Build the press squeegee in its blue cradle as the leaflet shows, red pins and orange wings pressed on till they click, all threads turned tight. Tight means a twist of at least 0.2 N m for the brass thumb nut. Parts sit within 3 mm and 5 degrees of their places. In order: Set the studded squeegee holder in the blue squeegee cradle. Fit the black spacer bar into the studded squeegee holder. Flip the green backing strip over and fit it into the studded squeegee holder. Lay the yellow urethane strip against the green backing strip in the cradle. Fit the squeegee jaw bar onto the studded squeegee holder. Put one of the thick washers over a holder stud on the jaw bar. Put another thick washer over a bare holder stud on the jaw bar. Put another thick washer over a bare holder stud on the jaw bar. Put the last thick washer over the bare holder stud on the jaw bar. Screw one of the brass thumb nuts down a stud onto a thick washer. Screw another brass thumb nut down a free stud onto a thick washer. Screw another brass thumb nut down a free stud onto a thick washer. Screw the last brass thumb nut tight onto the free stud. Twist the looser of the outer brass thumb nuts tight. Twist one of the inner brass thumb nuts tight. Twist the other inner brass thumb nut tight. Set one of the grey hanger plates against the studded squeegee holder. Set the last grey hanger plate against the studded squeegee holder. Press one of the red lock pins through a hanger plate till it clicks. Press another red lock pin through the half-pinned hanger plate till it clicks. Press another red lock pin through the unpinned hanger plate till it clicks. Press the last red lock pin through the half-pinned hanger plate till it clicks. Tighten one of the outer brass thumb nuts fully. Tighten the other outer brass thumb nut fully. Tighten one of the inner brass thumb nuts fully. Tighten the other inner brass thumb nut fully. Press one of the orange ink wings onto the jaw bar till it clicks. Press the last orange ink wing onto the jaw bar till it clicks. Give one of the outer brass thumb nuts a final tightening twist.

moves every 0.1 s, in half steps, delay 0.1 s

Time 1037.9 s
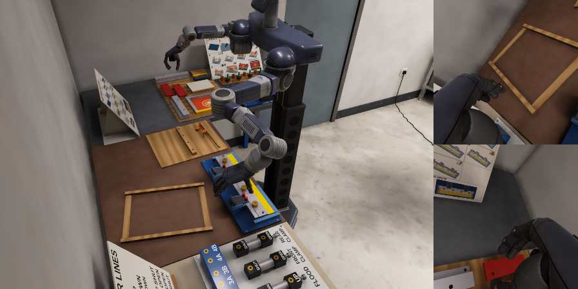C537 R434691700500600500404500529035t515522624i524572625m506572625r490540566l478539559e528646733 L515698451500600500600500492096t515512623i521394624m504394625r487393622l472396602e507645511

hold
E511500
E536500
E569500
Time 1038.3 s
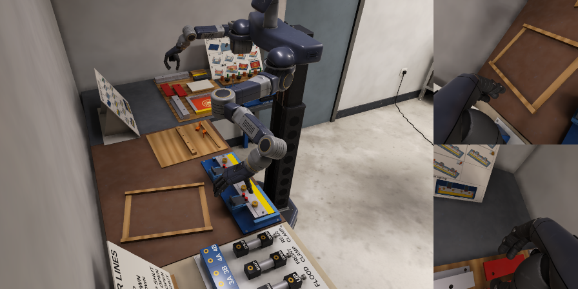C537 R434691700500600500404500529035t515522624i524572625m506572625r490540566l478539559e528646733 L515699451500600500600500492096t515512623i521394624m504394625r487393622l472396602e507645511

E600500
E623500
E632500
E626500
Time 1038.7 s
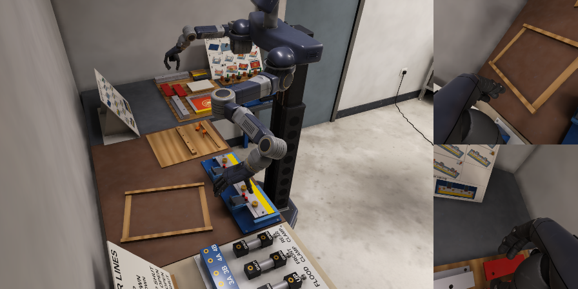C537 R434691700500600500404500529035t515522624i524572625m506572625r490540566l478539559e528646733 L515699451500600500600500492096t515512623i521394624m504394625r487393622l472396602e507645510

E605500
E572500
hold
hold
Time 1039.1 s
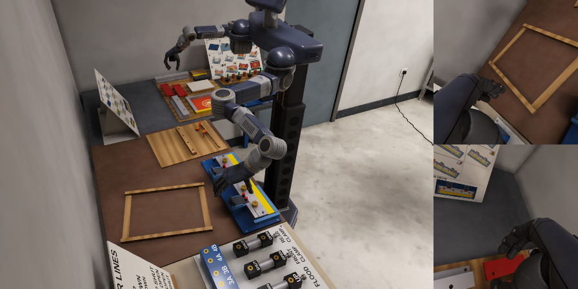C537 R434691700500600500404500529035t515522624i524572625m506572625r490540566l478539559e528646733 L515699451500600500600500492096t515512623i521394624m504394625r487393622l472396602e507645510

R503500500
hold
hold
hold
